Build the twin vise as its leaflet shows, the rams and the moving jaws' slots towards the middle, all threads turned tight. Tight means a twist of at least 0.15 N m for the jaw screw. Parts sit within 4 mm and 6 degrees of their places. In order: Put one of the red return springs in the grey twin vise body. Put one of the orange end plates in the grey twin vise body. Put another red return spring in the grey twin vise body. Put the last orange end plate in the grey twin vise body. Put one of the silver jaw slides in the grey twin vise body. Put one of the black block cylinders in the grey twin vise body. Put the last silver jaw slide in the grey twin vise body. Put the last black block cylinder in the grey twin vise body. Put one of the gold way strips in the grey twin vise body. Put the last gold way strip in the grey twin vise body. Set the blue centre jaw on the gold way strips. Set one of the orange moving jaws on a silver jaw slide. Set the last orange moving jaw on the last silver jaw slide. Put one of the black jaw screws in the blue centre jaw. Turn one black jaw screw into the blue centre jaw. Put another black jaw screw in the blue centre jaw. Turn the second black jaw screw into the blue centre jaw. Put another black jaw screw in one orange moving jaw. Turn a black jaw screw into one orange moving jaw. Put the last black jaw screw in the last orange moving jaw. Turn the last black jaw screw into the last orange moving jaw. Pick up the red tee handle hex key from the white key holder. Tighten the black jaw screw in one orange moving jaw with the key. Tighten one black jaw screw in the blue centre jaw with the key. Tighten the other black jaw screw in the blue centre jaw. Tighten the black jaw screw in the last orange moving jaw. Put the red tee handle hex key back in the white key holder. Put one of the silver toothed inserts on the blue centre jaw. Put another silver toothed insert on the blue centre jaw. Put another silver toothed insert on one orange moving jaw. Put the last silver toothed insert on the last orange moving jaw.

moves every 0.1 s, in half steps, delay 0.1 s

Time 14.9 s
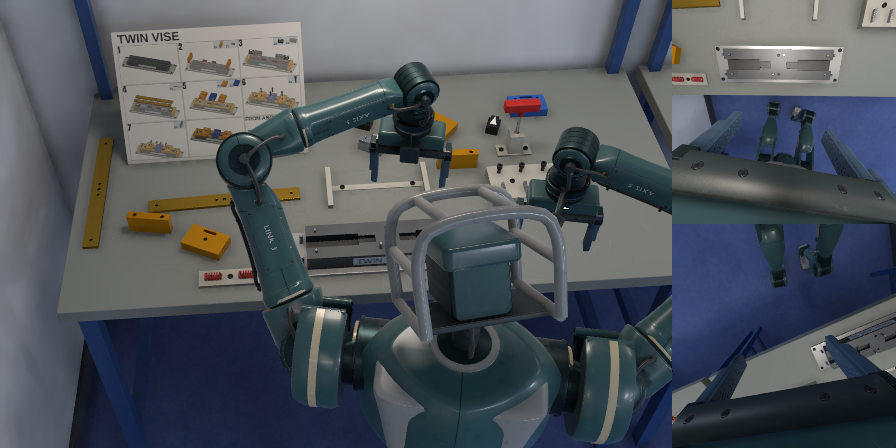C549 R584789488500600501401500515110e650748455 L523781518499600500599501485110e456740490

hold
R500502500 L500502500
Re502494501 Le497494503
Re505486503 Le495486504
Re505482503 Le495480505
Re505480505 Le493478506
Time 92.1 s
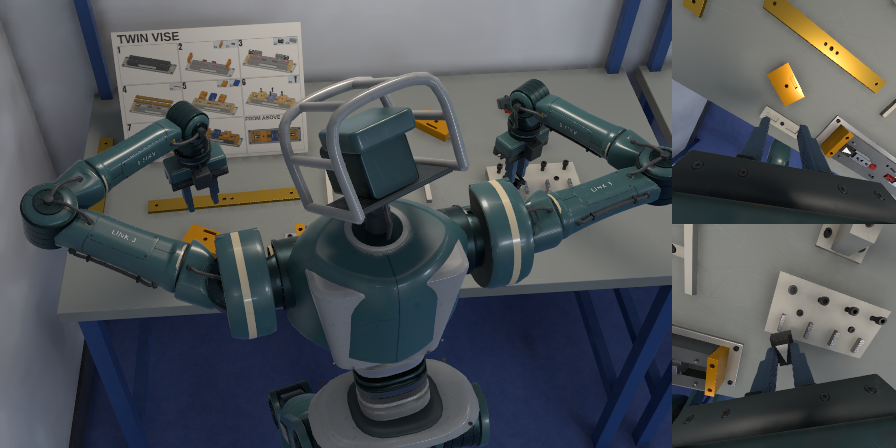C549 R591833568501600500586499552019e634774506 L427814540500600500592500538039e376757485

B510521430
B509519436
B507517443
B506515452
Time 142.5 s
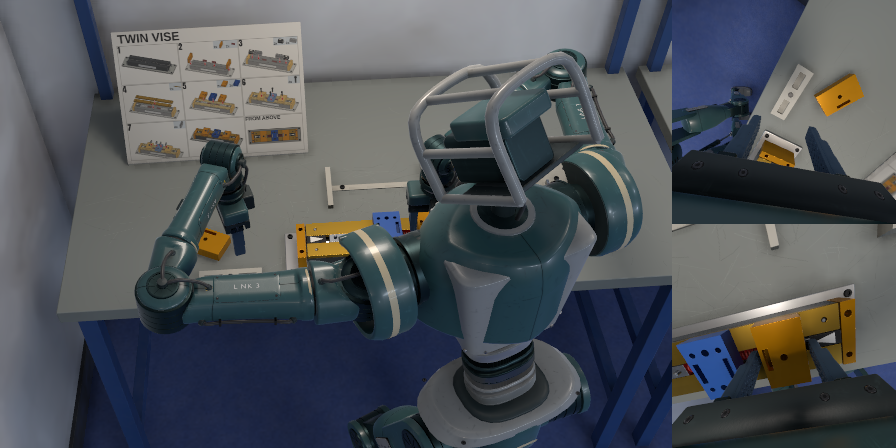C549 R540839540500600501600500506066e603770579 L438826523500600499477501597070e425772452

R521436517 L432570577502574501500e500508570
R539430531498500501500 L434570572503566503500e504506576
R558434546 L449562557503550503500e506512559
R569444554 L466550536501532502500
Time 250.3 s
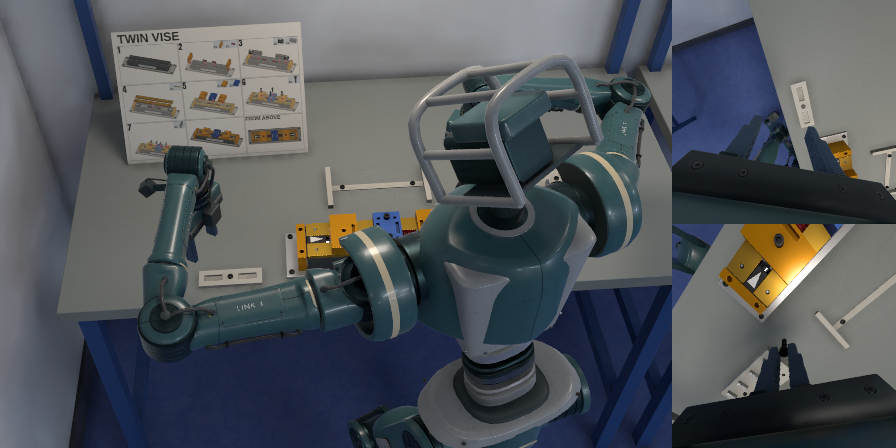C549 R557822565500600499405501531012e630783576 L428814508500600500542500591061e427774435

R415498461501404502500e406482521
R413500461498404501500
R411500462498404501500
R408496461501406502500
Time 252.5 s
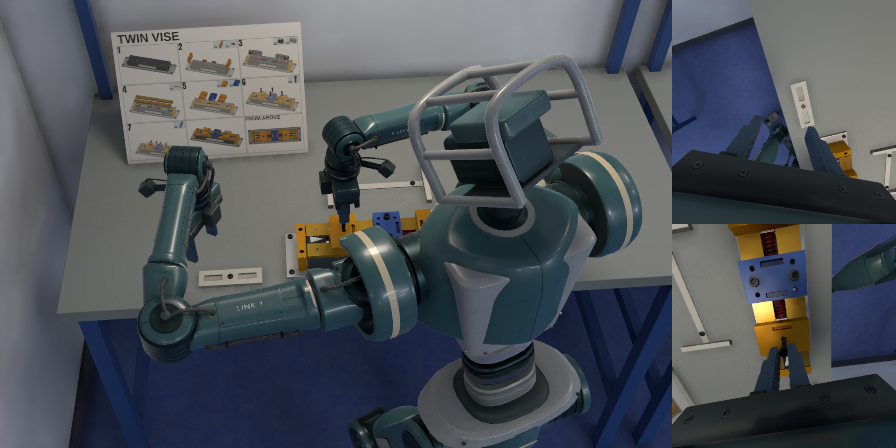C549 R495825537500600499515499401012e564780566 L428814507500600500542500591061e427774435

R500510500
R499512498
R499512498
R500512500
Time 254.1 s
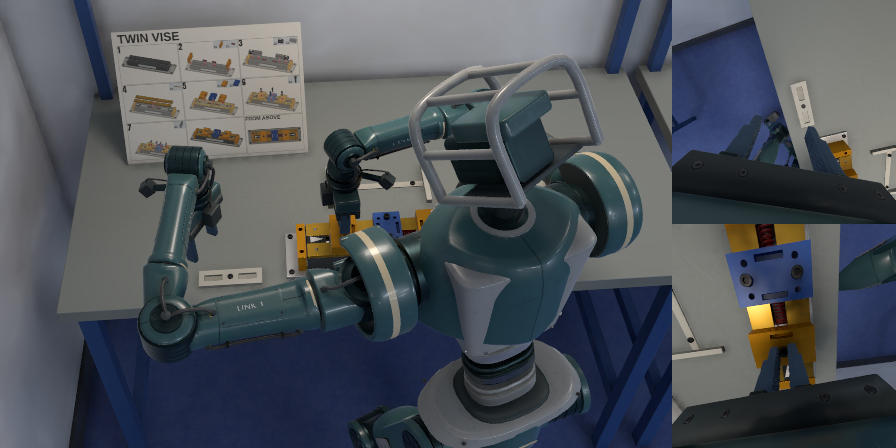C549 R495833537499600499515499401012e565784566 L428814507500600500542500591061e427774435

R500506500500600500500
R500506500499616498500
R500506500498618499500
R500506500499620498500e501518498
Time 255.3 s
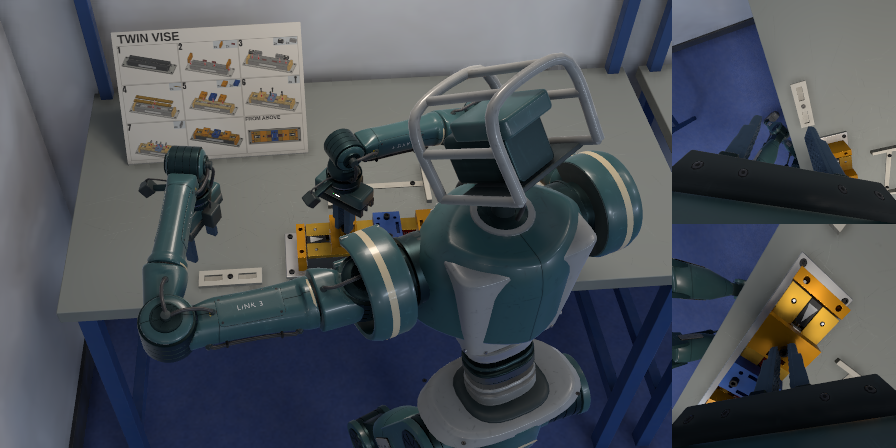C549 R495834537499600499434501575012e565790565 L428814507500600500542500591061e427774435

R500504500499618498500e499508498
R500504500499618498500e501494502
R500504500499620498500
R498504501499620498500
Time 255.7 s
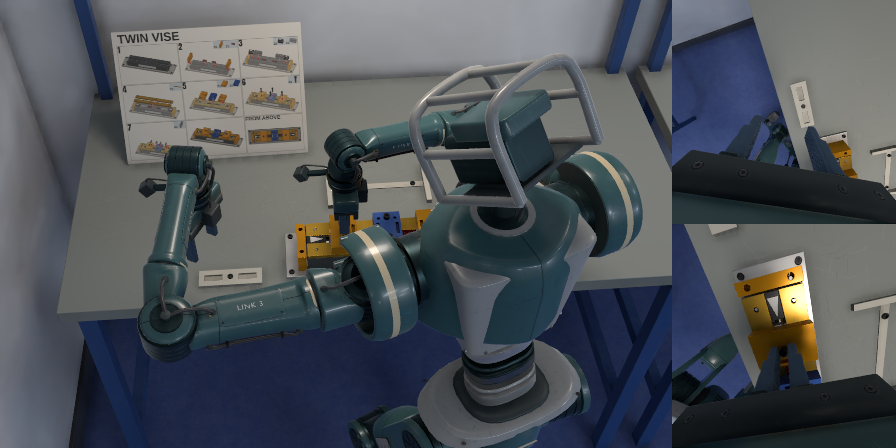C549 R495834537499600498516502599012e565790566 L428814507500600500542500591061e427774435

R498504501499620498500
R500502500499620498500e500498500
R500502500499620498500e499486502
R500502500499620498500
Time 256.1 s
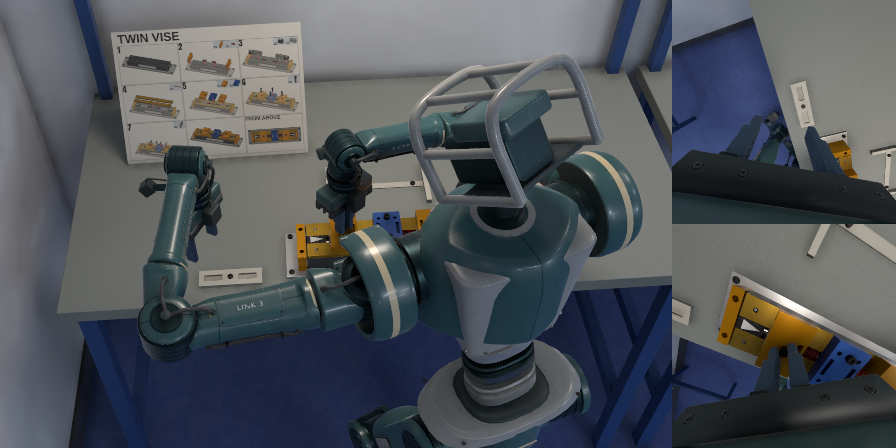C549 R495834537499600498587502550012e565790566 L428814508500600500542500591061e427774435

R500502500499618498500
R500502500499618498500
R500502500499618496500
R500502500499618496500
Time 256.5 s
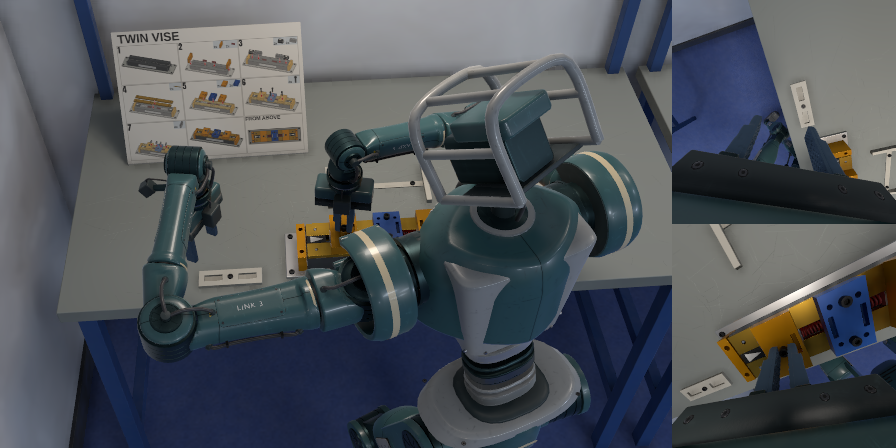C549 R495834537499600498593501464012e565792565 L428814507500600500542500591061e427774435

R500502500499610498500
R500502500499568498500
R500500500499524498500
hold
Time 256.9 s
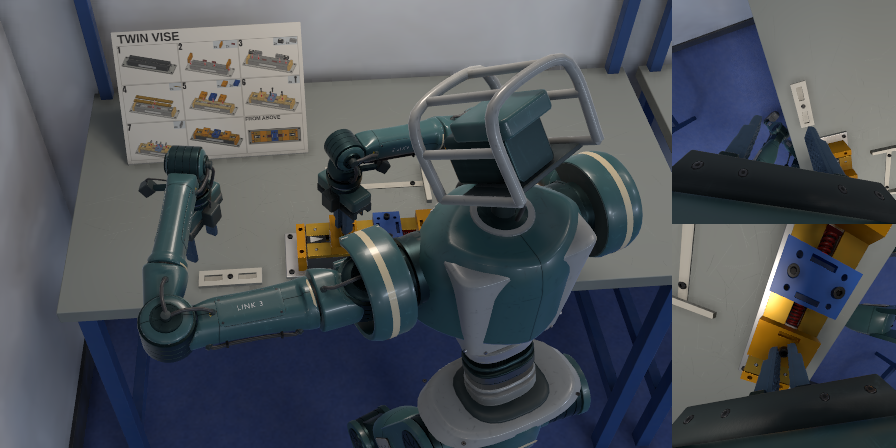C549 R495834537499600498562499422012e564793564 L428814507500600500542500591061e427774435

hold
R500500500500450500510e502504499
R500500500501400502506
R500500500501382502500
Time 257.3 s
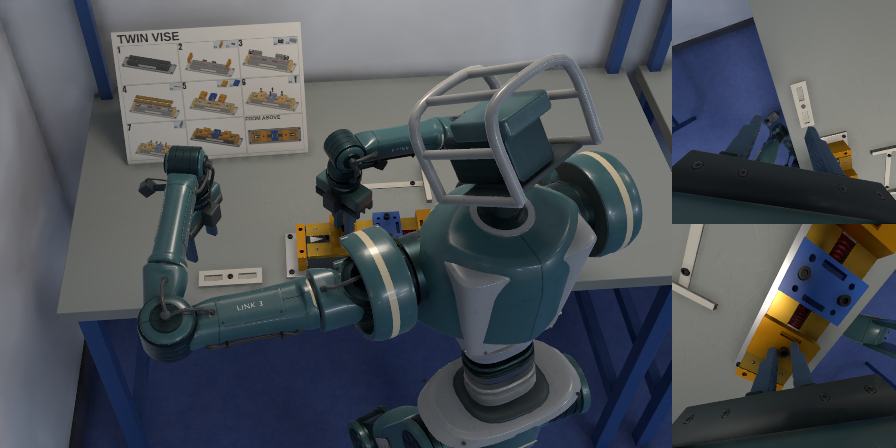C549 R495834537500600498580499440022e564794564 L428814507500600500542500591061e427774435

R501500502501380502500
R500500500501380502500
R500500500501380502500
R500500500500380500500
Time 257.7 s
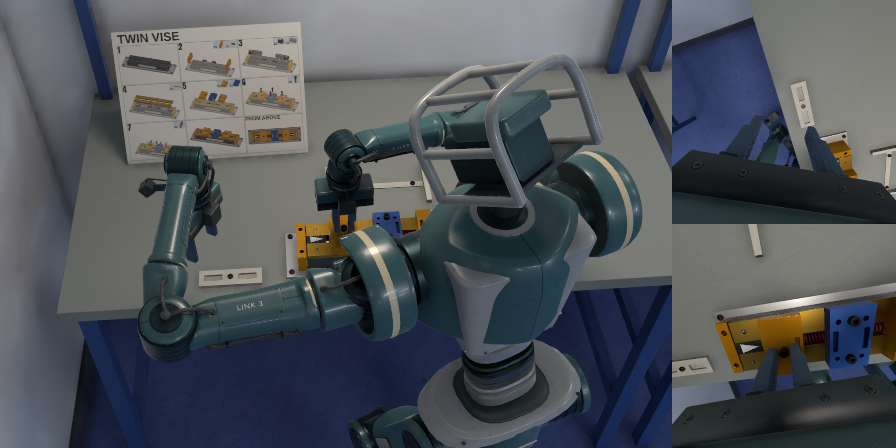C549 R495834537499600499593501536018e565789566 L428814507500600500542500591061e427774435

R501500502500382500500
R500500500501382502500
R500500500499380502500
R500500500499380502500e502500501
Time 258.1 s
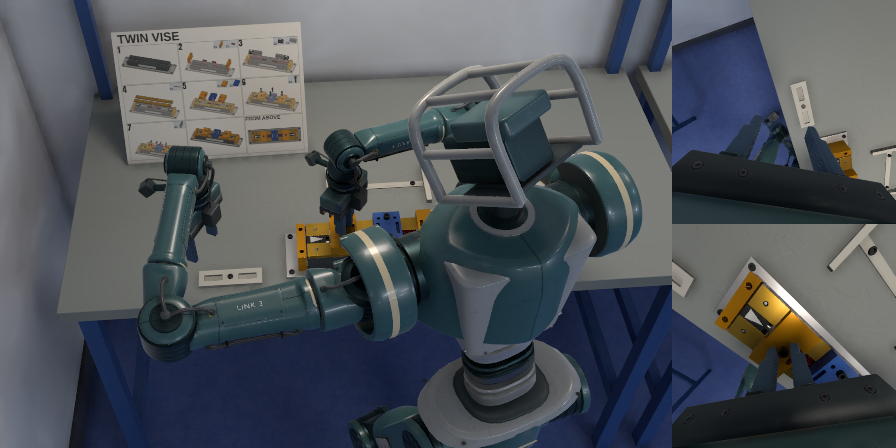C549 R495834537499600499530502595018e565787566 L428814507500600500542500591061e427774435

R500500500501382502500
R500500500501382502500
R500500500501380502500
R500500500501380502500
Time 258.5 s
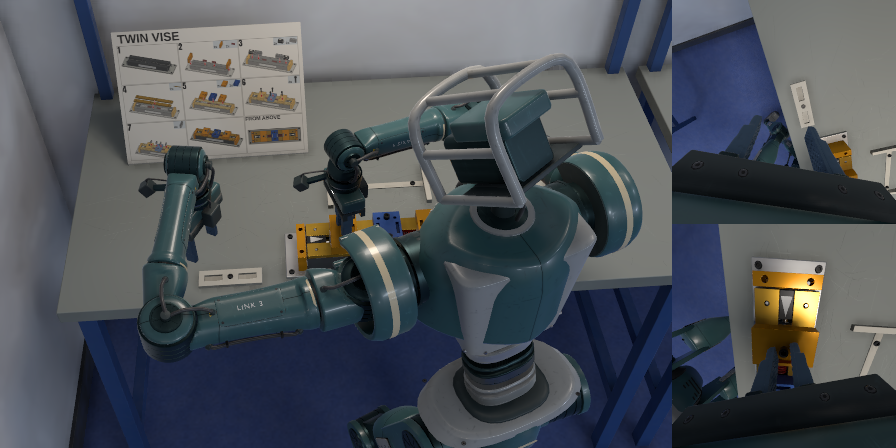C549 R495834537499600499445501583018e565785566 L428814507500600500542500591061e427774435

R500500500501380502500
R500500500500380500500
R500500500500380500500
R500500500501380502500
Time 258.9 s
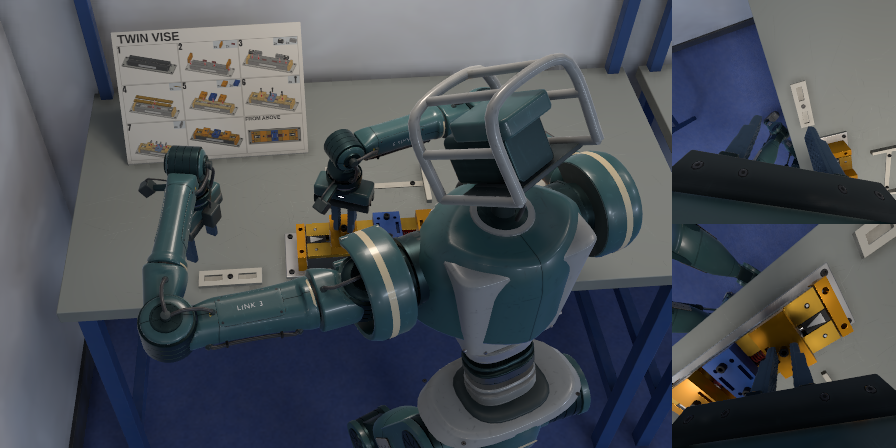C549 R495834537500600499400500509018e565783567 L428814507500600500542500591061e427774435

R500500500499382502500
R500500500501382502500e500502500
R500500500501380502500
R500500500500380500500
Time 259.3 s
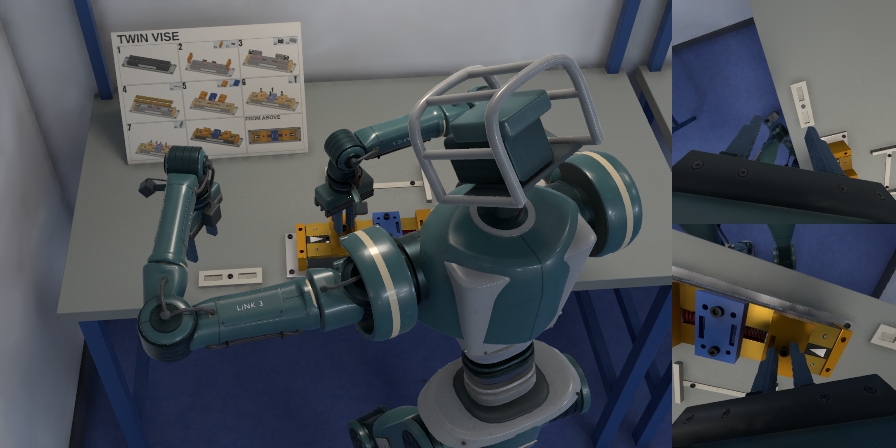C549 R495834537499600499431498428018e565783567 L428814507500600500542500591061e427774435

R500500500500380500500
R500500500501380502500
R500500500501388502500
R500500500500430500500
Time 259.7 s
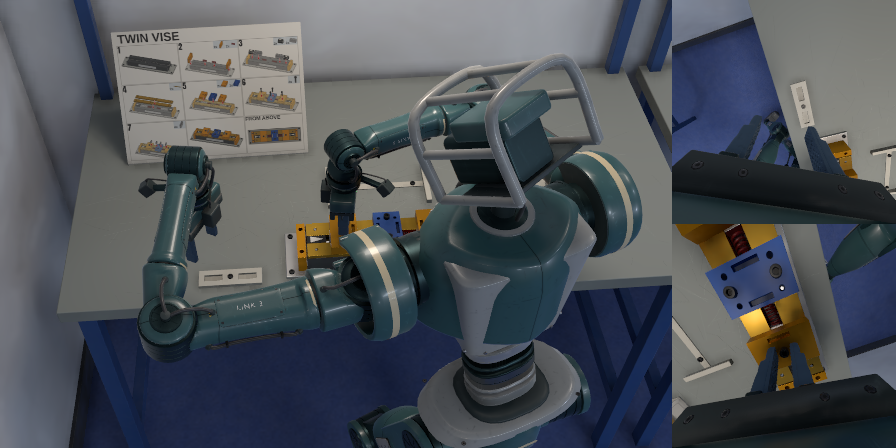C549 R495834537499600499511499401018e565781567 L428814507500600500542500591061e427774435

R500500500500476500500
R500500500
hold
R500500500500508500488
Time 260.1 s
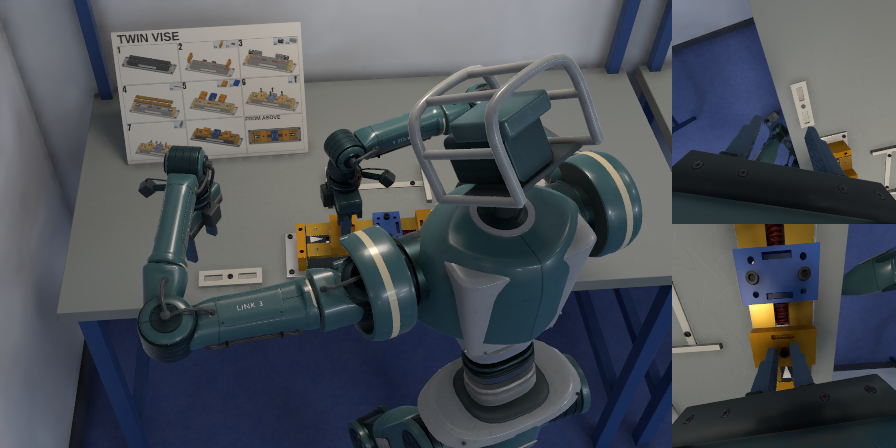C549 R495834537499600499522499402018e565781567 L428814507500600500542500591061e427774435

R500500500500550500500
R500500500499594498500
R498500501499616498500
R498500501499620498500e502510499
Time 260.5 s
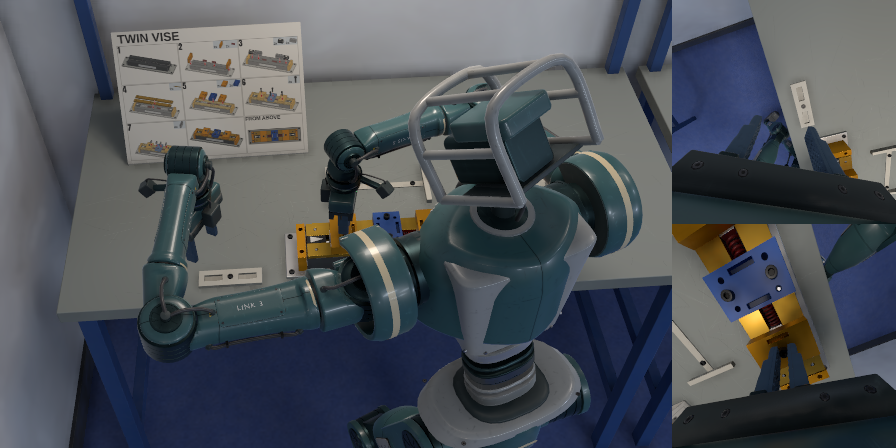C549 R495834537500600499464499407012e565782567 L428814507500600500542500591061e427774435

R500500500500620500500
R500500500499620498500
R501500502499620498500
R501500502499620498500
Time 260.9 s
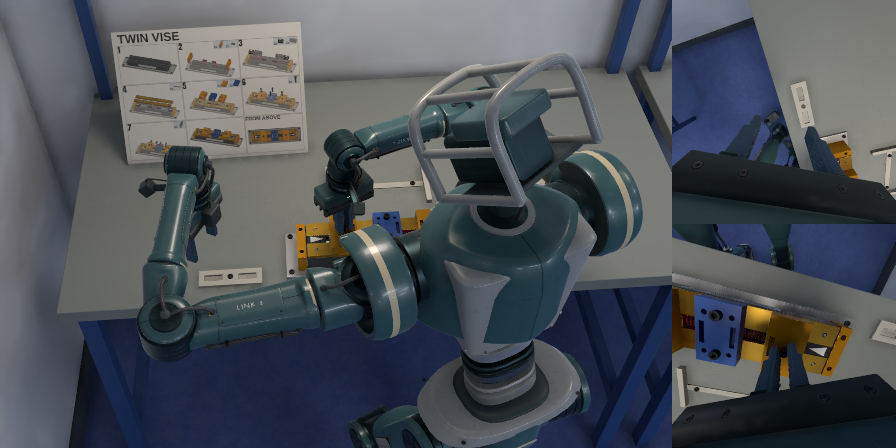C549 R495834537499600498405499470012e565783567 L428814507500600500542500591061e427774435

R501500502501618498500
R501500502501618498500
R500500500499620498500
R500500500499620498500
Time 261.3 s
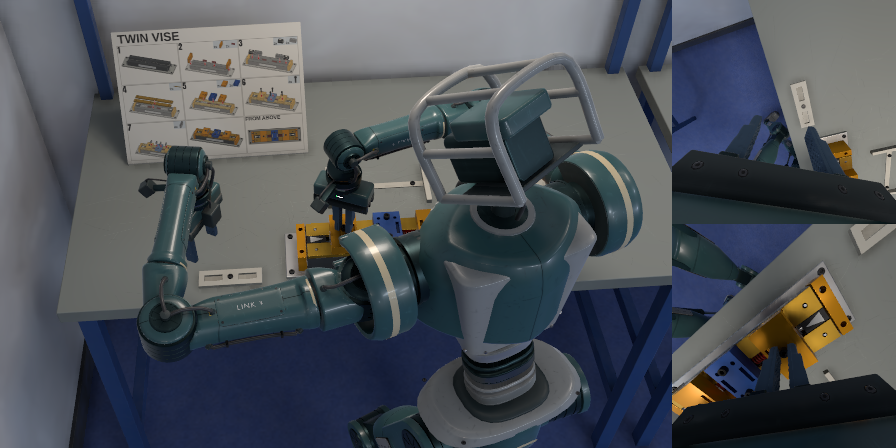C549 R495834537499600498417500555012e565784567 L428814507500600500542500591061e427774435

R500500500499620498500
R500500500501620498500e499514498
R500500500499618498500
R500500500499620498500
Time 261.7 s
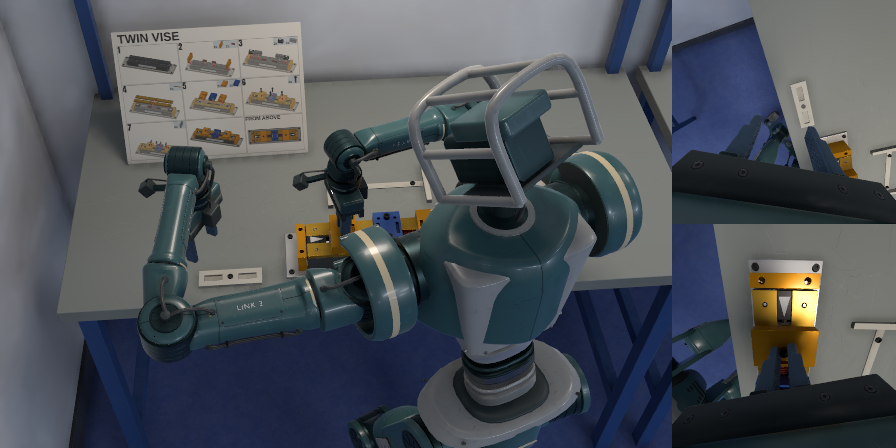C549 R495834537499600499491501600012e565787566 L428814507500600500542500591061e427774435

R502500499499620498500
R502500499499620498500
R500500500499618498500
R500500500499618498500
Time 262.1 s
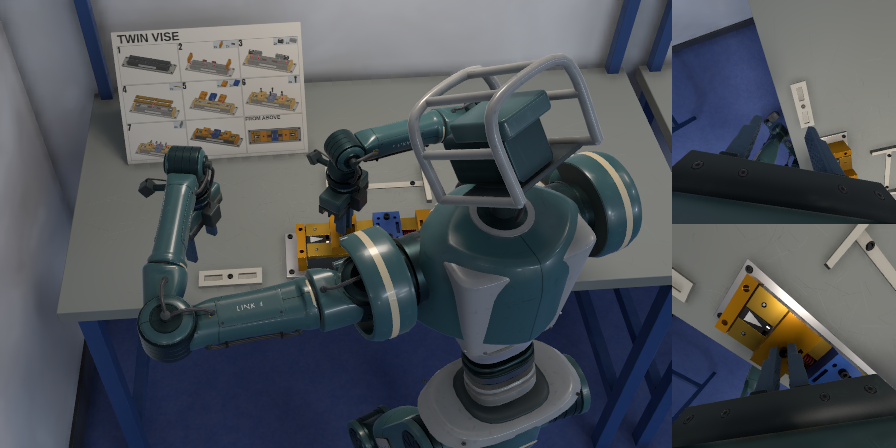C549 R495834537499600499572501569012e565788566 L428814508500600500542500591061e427774435

R500500500499620498500
R499500498499620498500
R499500498499620498500e498520494
R499500498499620498500
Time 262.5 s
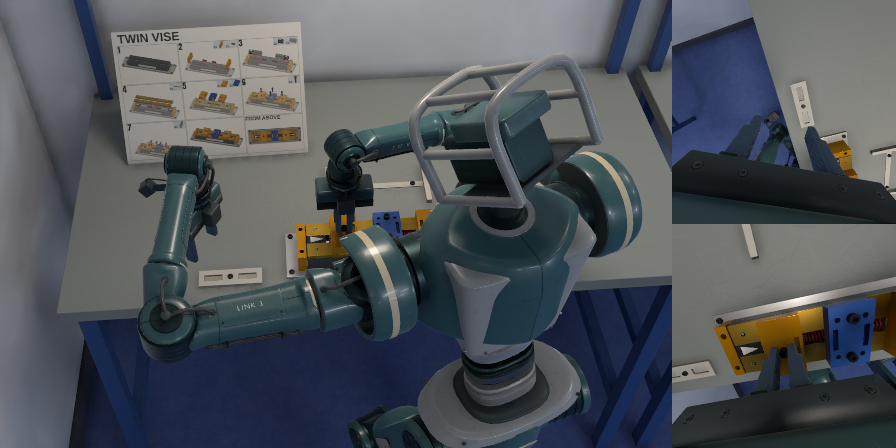C549 R495834537499600499599501487012e565791565 L428814508500600500542500591061e427774435

R500500500499620498500
R500500500499610498500
R500500500499570498500
hold
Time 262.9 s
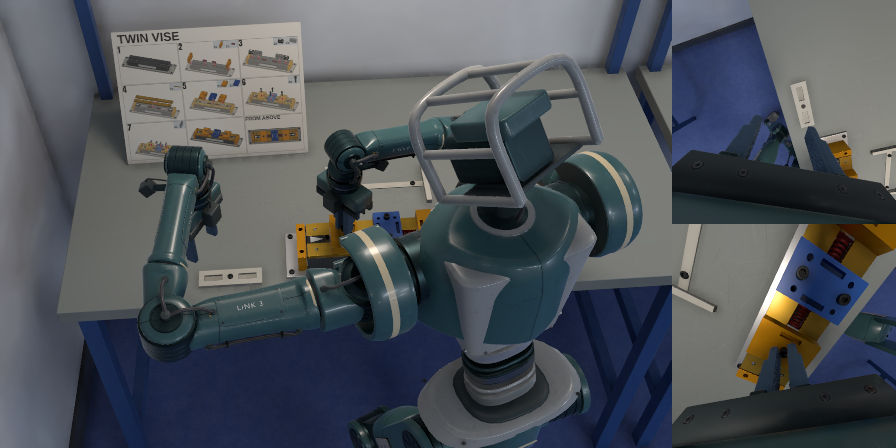C549 R495834537499600499564499423012e565794564 L428814507500600500542500591061e427774435

R498500501500504500500
hold
R500500500500492500510
R500500500500450500507
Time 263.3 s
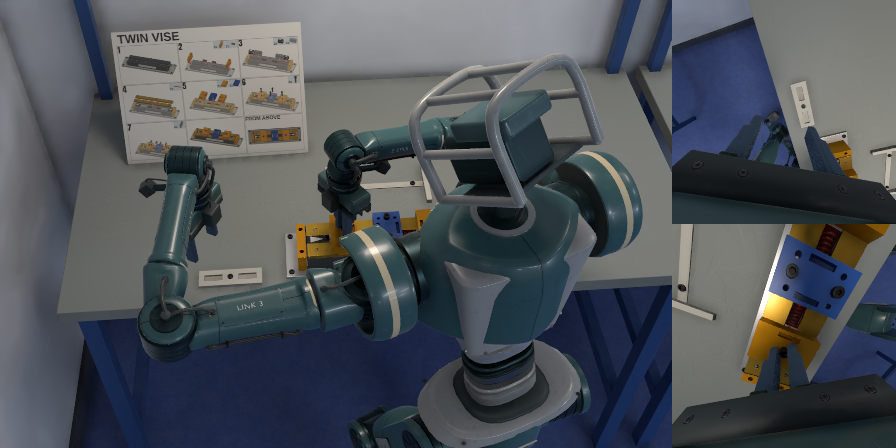C549 R495834537500600499564499424013e564794564 L428814507500600500542500591061e427774435

R500500500501406502500
R500500500501384502500
R500500500501380502500
R500500500501380502500
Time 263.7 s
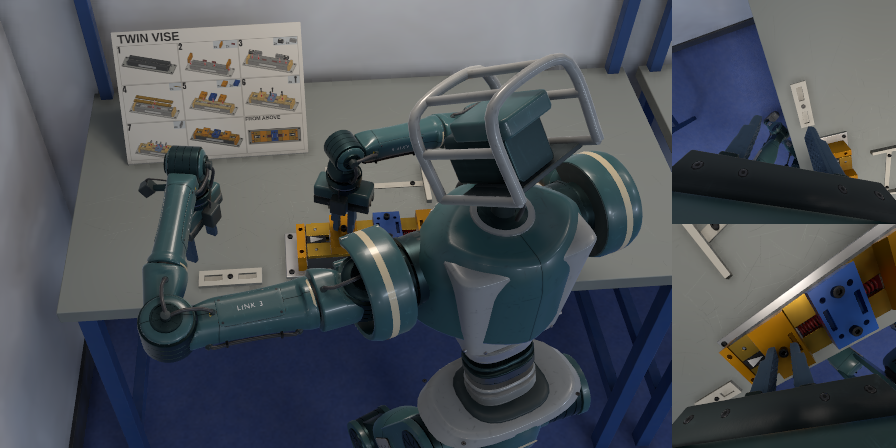C549 R495834537499600499600501492019e565791565 L428814507500600500542500591061e427774435

R500500500500382500500
R500500500500382500500e502496501
R500500500501380502500
R500500500499380502500
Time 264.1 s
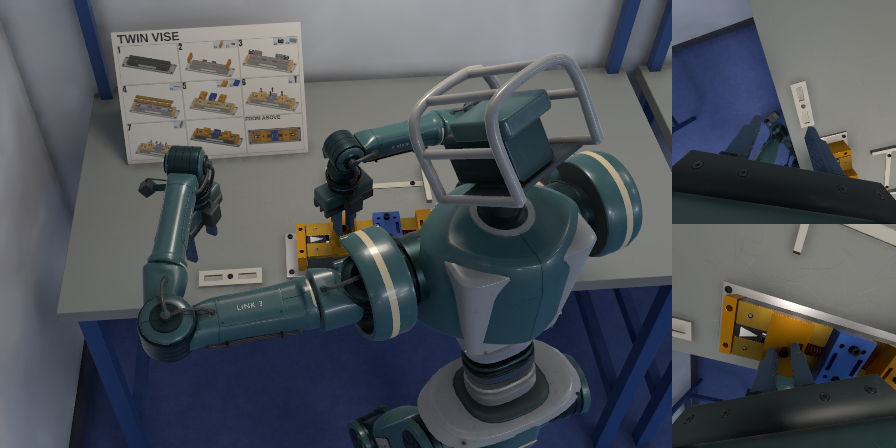C549 R495834537499600499569501573019e565789566 L428814507500600500542500591061e427774435

R501500502501382502500
R500500500501380502500
R500500500500380500500
R500500500500380500500
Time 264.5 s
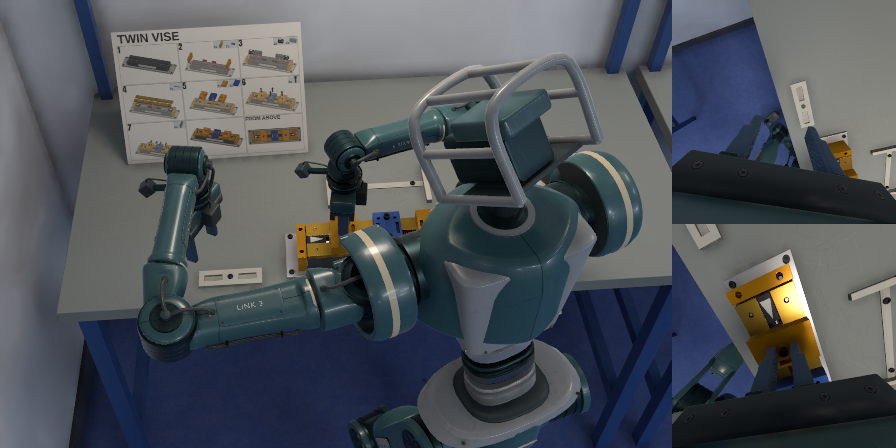C549 R495834537500600499486501599019e565786566 L428814507500600500542500591061e427774435

R500500500499382502500
R500500500499382502500
R500500500501380502500e500500500
R499500498501380502500
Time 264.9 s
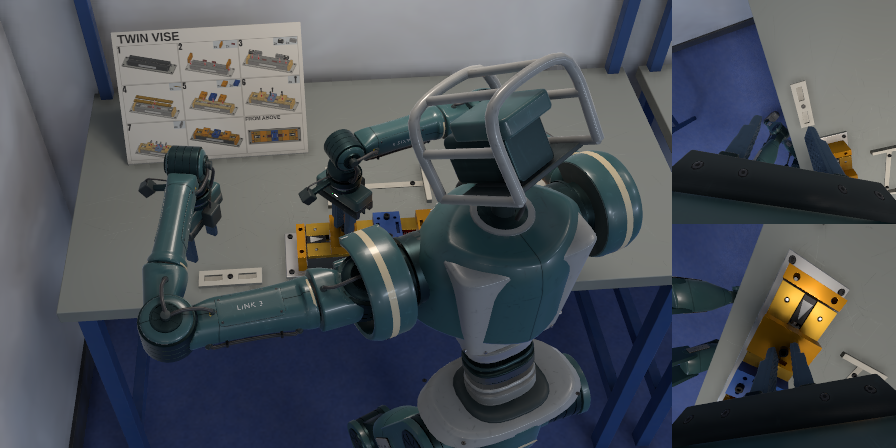C549 R495834537499600499414500551019e565784567 L428814507500600500542500591061e427774435

R500500500501380502500
R501498502501380502500
R500500500500382500500
R499500498500382500500
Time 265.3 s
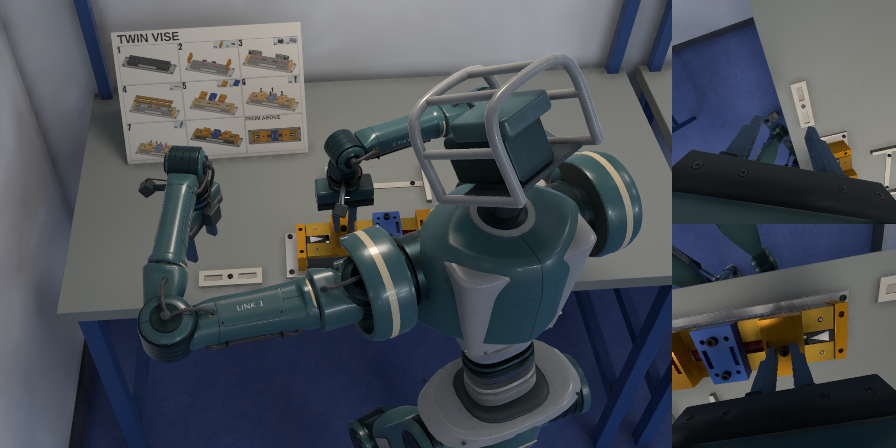C549 R495834537499600499406499465019e565783567 L428814507500600500542500591061e427774435

R500500500501380502500
R500500500501380502500
R500500500501380502500
R500500500500382500500
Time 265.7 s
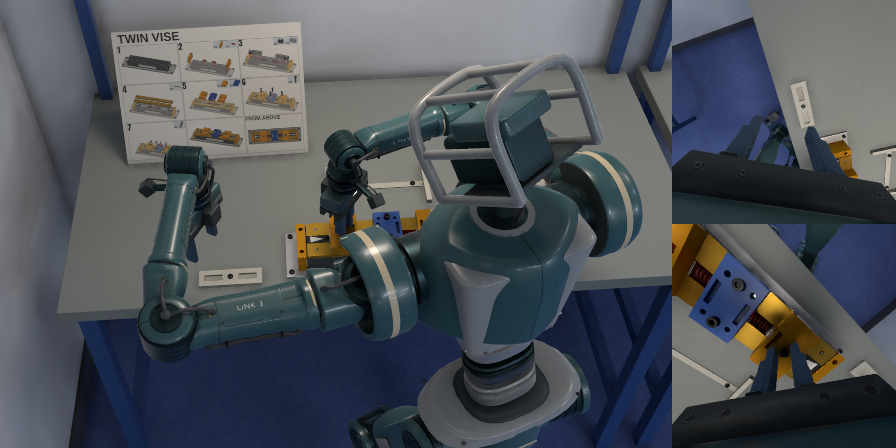C549 R495834537499600499469499405019e565781567 L428814507500600500542500591061e427774435

R500500500500390500500e498504499
R500500500500430500500
R500500500500474500500
hold
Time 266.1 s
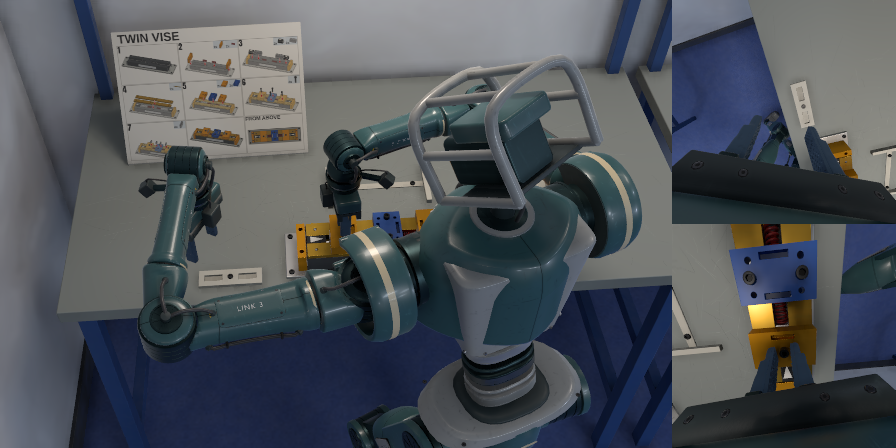C549 R495834537500600499522499402019e565782567 L428814507500600500542500591061e427774435

hold
R500500500500550500488
R500500500500600500500
R500500500499618498500
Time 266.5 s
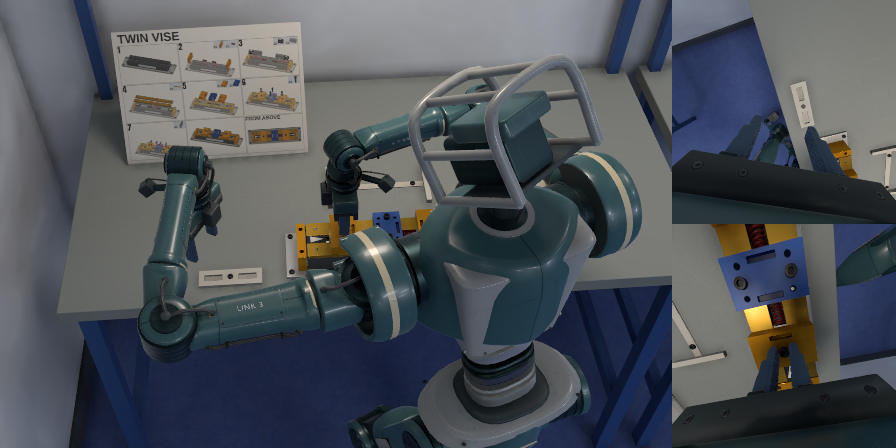C549 R495834537499600499486499401012e565782567 L428814507500600500542500591061e427774435

R501500502499620498500
R500500500499620498500
R500500500499620498500
R501500502499620498500
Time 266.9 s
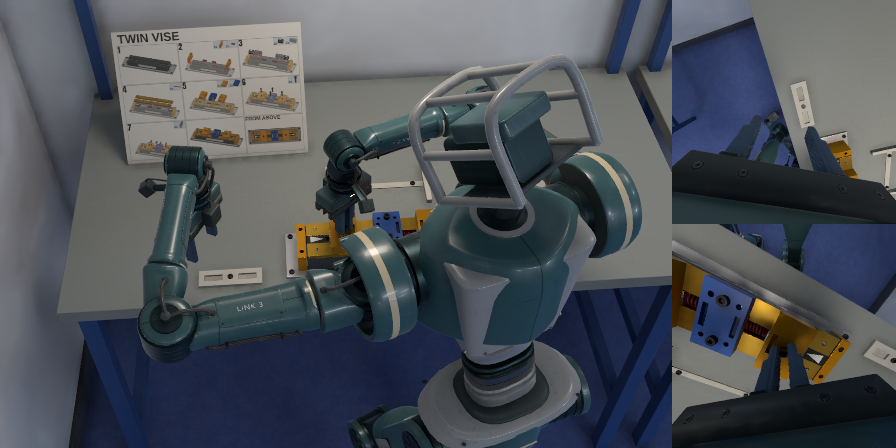C549 R495834537500600498414499450012e565783567 L428814507500600500542500591061e427774435

R501500502500618500500
R501500502501618498500e502508499
R500500500501620498500
R500500500499620498500
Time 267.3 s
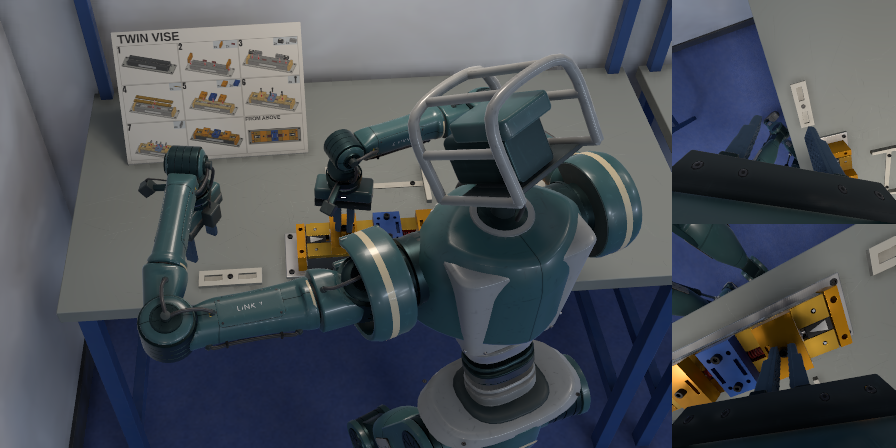C549 R495834537500600499407500536012e565784566 L428814508500600500542500591061e427774435

R500500500499618498500
R500500500499620498500
R500500500501620498500
R500500500499620498500e499514498
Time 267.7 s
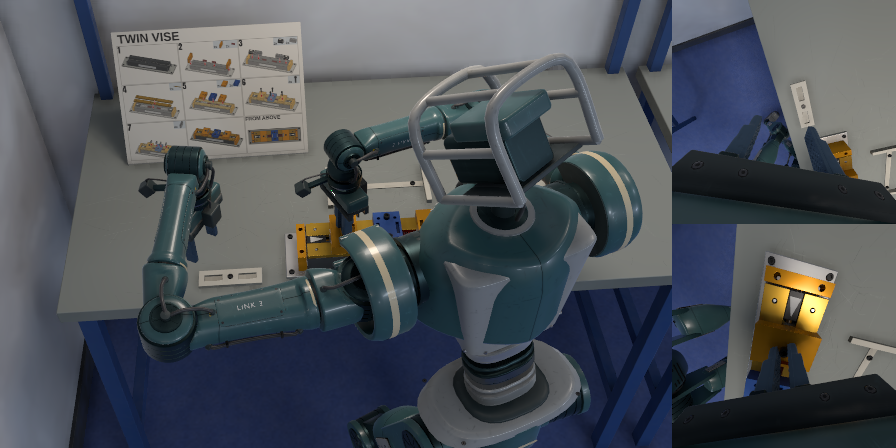C549 R495834537499600499469501595012e565785566 L428814507500600500542500591061e427774435

R500500500499620498500
R500500500499620498500
R500500500501618498500
R500500500501618498500
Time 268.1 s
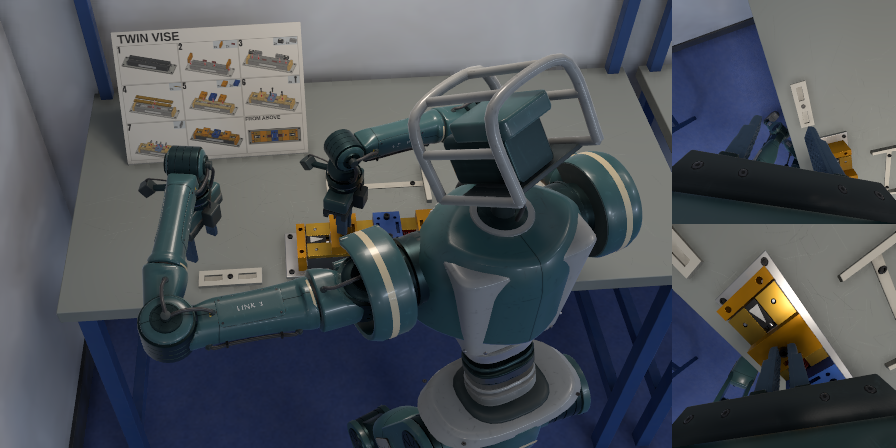C549 R495834537500600499555501583012e565788566 L428814507500600500542500591061e427774435

R500500500499620498500
R500500500500620500500
R499500498499620498500
R499500498499620498500e498520494
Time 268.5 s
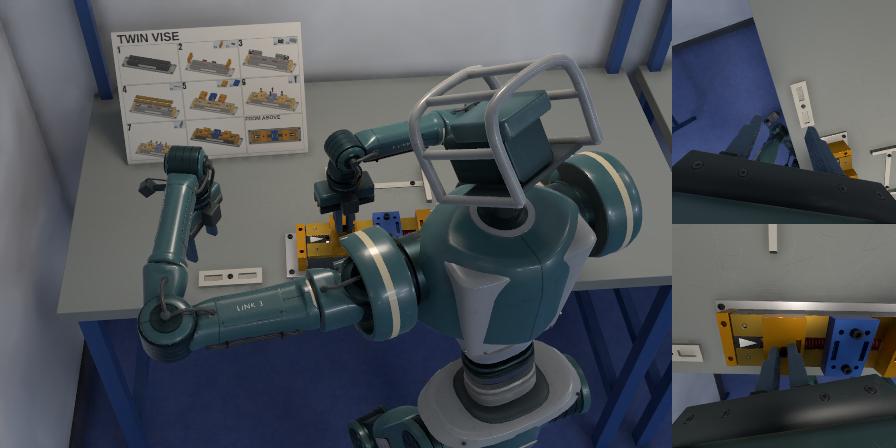C549 R495834537499600498600501509012e565790566 L428814508500600500542500591061e427774435

R499500498499618498500
R500500500499618498500
R500500500499612498500
R500500500499570498500
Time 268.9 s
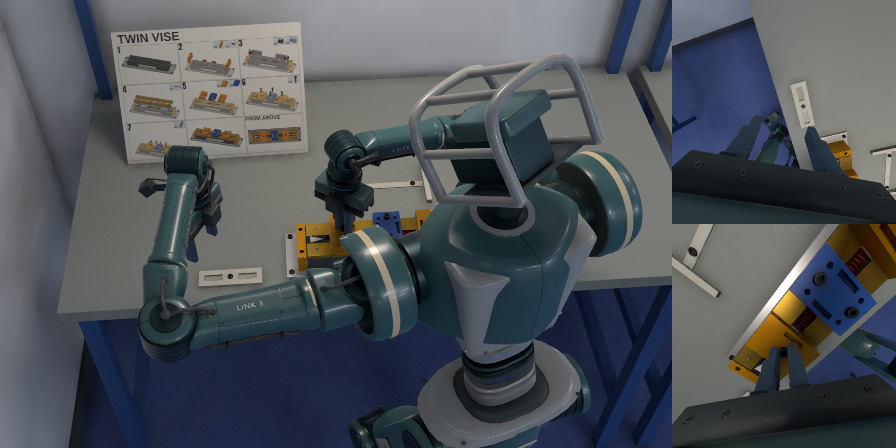C549 R495834537499600499571500430012e565794565 L428814507500600500542500591061e427774435

R500500500500526500500
hold
hold
R500500500500450500510
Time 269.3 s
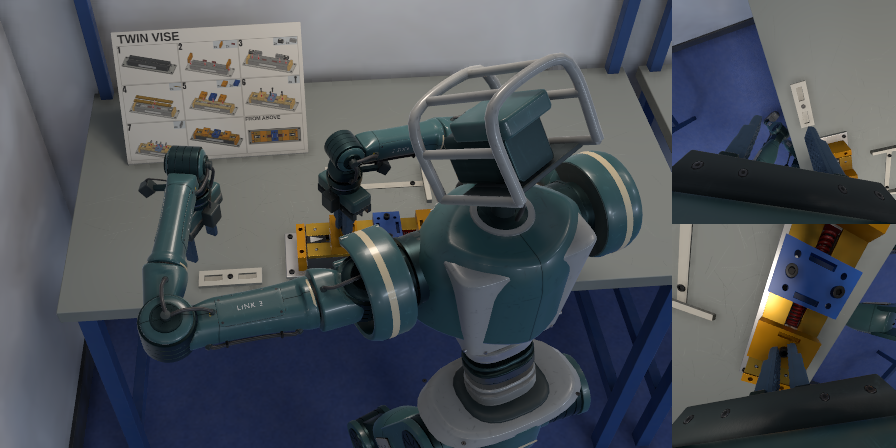C549 R495834537499600499562499422012e565794564 L428814507500600500542500591061e427774435

R500500500500400500506
R500500500501382502500
R500500500501380502500
R501500502501380502500
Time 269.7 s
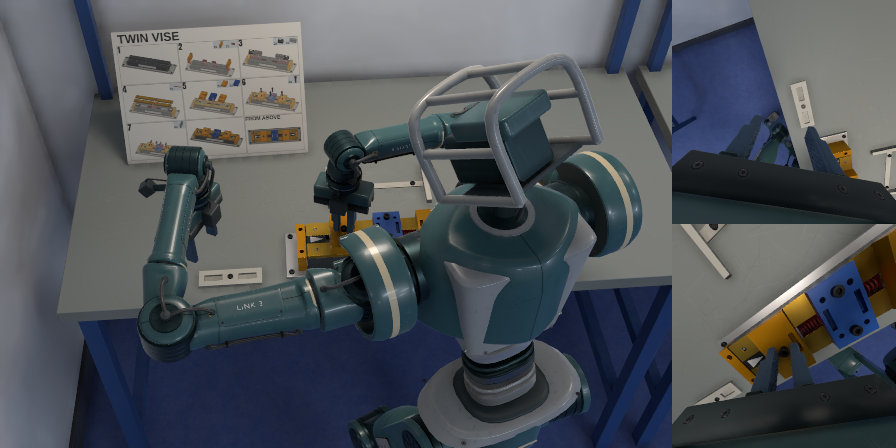C549 R495834537499600499600500491018e565790565 L428814507500600500542500591061e427774435

R500500500501380502500
R500500500501380502500e501494502
R500500500500380500500
R500500500500380500500
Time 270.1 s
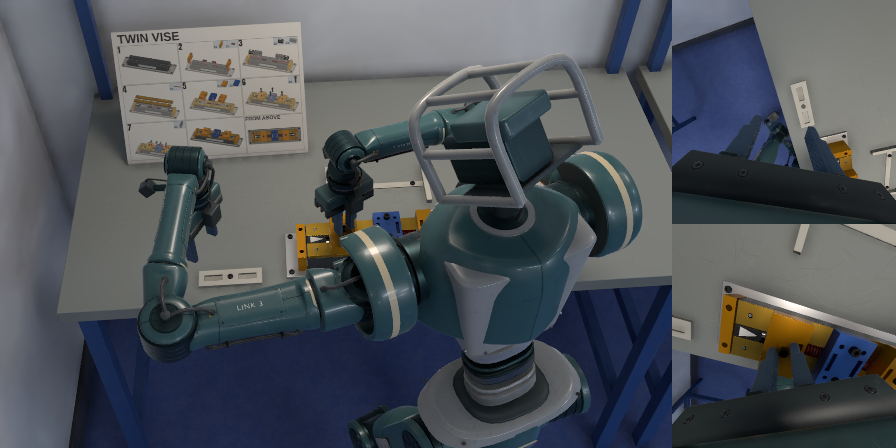C549 R495834537500600499569501573018e565788566 L428814507500600500542500591061e427774435

R500500500499382502500
R500500500499382502500
R500500500501380502500
R500500500501380502500
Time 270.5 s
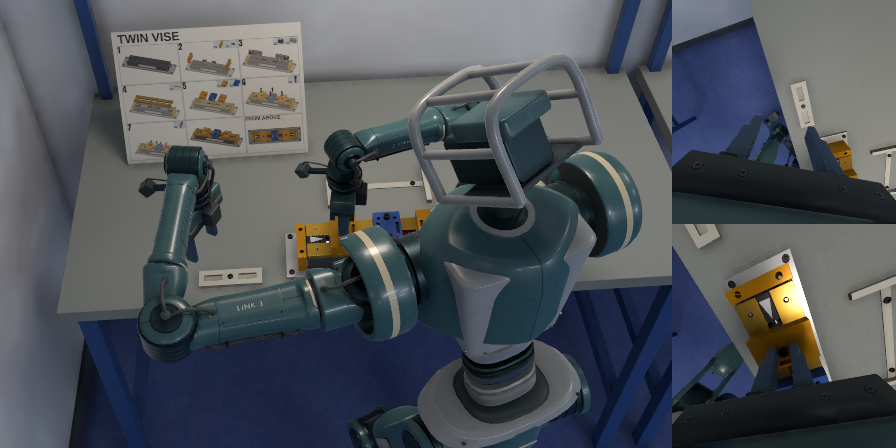C549 R495834537499600499486501599018e565786566 L428814508500600500542500591061e427774435

R500500500501380502500
R500500500501380502500
R500500500500380500500e500498500
R500500500500380500500
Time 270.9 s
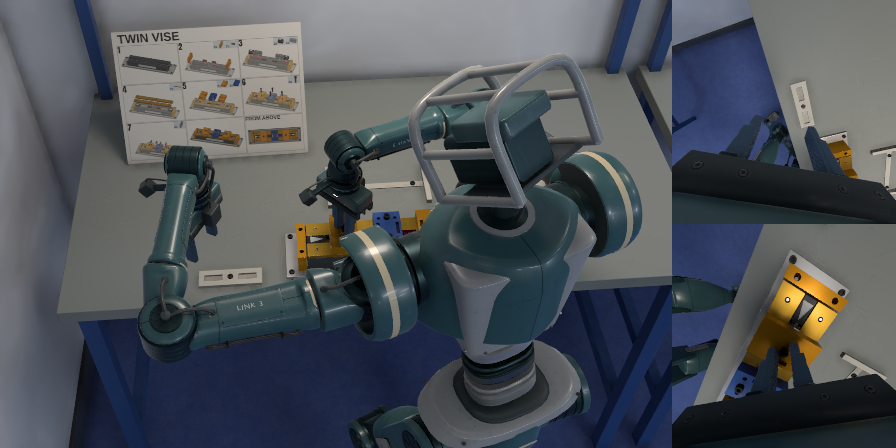C549 R495834537499600499414500551018e565784567 L428814507500600500542500591061e427774435

R500500500499380502500
R500500500499380502500
R500500500501382502500
R498500501501382502500
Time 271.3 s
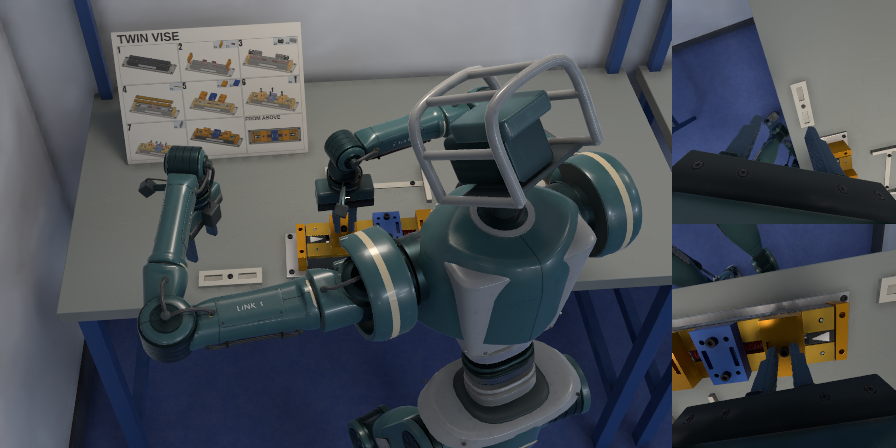C549 R495834537499600499406499465018e565783567 L428814507500600500542500591061e427774435

R500500500500380500500
R500500500500380500500
R500500500501380502500
R500500500501380502500
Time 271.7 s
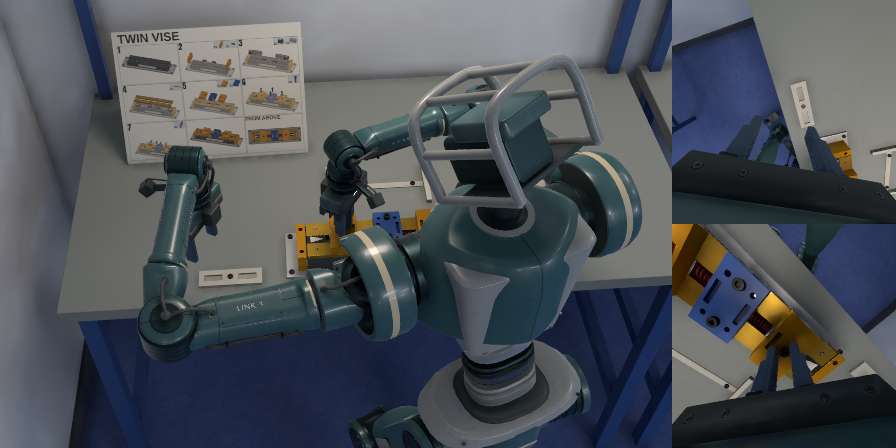C549 R495834537500600499469498405018e565782567 L428814507500600500542500591061e427774435

R500500500501388502500
R500500500501430502500
R500500500500476500500
hold
